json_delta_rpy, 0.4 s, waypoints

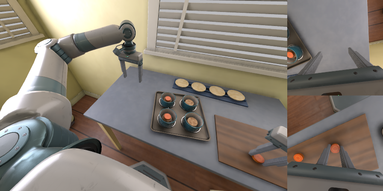R 418 -362 29, 0 0 -100, 47 88 0, 35. L 544 328 127, 0 0 -100, 0 100 0, 103. Base. Camera 126 35 503, 61 31 -73, 45 -89 0

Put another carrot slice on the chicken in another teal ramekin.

{"right": {"position": {"x": 15.9, "y": 28.7, "z": 71.8}, "rotation": {"roll": 0.0, "pitch": -0.3, "yaw": 0.4}, "grip": 0.26}, "left": {"position": {"x": -0.3, "y": -0.1, "z": 0.3}, "rotation": {"roll": 0.2, "pitch": 0.1, "yaw": 0.0}}, "base": {"forward": -0.4, "left": 0.5, "turn_left": 0.0}}
